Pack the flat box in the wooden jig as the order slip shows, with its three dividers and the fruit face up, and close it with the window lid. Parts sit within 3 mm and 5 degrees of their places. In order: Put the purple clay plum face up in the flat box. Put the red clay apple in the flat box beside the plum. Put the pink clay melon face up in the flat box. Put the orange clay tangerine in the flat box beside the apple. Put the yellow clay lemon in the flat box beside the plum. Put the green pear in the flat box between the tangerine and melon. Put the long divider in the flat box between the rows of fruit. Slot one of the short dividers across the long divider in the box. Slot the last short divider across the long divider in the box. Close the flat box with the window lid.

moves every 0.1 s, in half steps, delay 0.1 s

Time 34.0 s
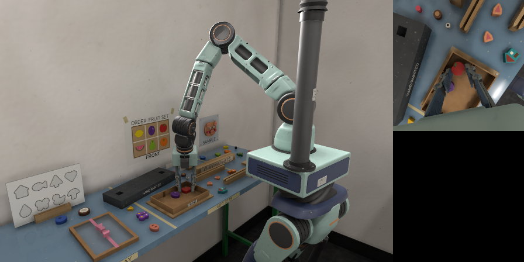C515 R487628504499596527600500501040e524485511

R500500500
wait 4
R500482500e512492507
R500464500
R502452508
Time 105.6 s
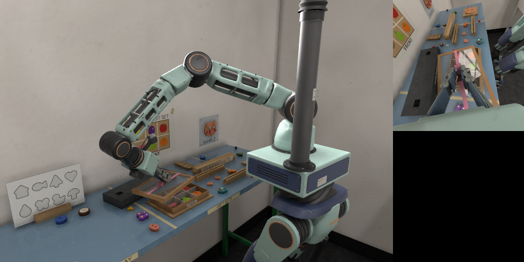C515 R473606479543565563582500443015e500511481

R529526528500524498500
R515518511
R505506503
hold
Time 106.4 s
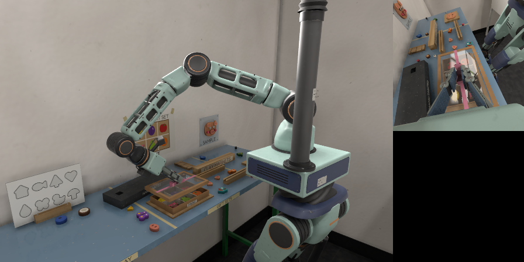C515 R479610484553565555572500431015e500512485

R510532524
R507538519
R504536509
R500528502
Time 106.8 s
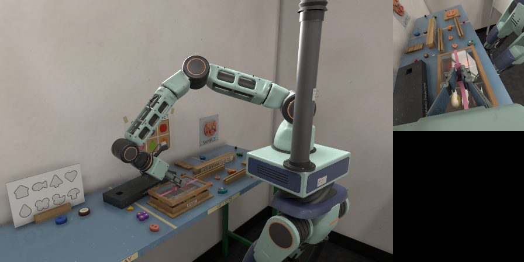C515 R481618489553564555572499431015e499515487

R500520498
R500516500
R500514500
R500514500
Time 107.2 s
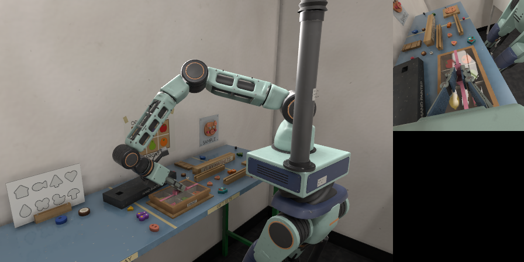C515 R481622489553565555572500431015e498518486

hold
hold
hold
R500500500
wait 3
R500500500500500500515
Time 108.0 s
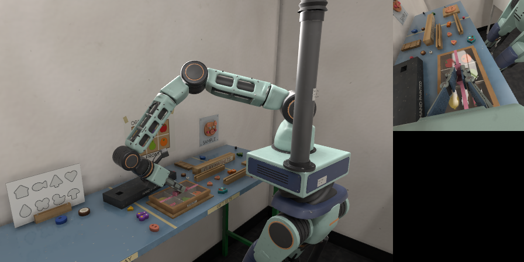C515 R481623489553564555572500431015e498518486

hold
hold
hold
R500494500
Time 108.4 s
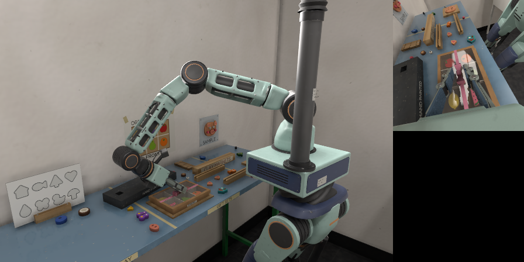C515 R481623489553564555572500431030e498519486

R498480500
R497458497500500500540
R492430492
R486414485
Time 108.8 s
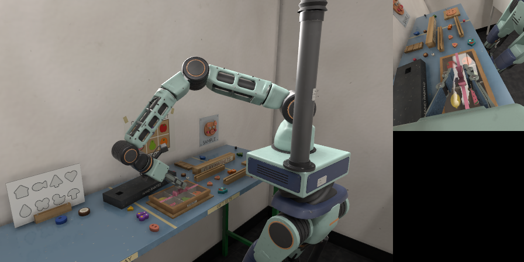C515 R480614488553565555572500431036e500512486

R478414476
R472426470
R470452470
R478474476
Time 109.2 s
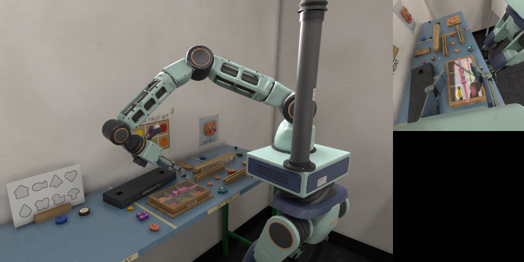C515 R474598482553565555572500431070e502507482

R489492488
hold
hold
hold
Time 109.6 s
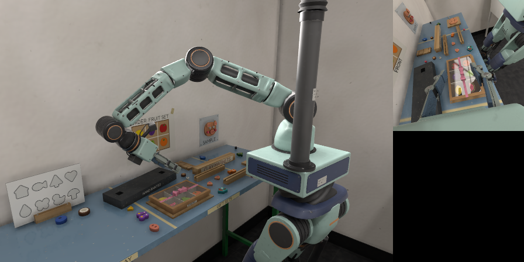C515 R473597481553565555572500431070e501508481

hold
hold
hold
hold
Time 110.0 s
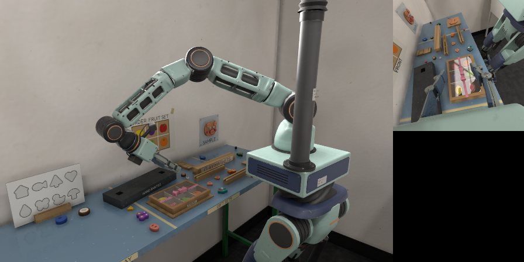C515 R473597481553565555572500431070e501508480

hold
hold
hold
hold
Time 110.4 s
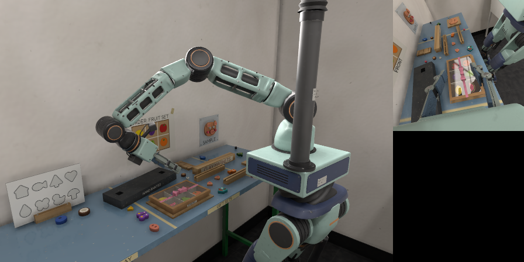C515 R473597481553565555572500431070e501508480

done
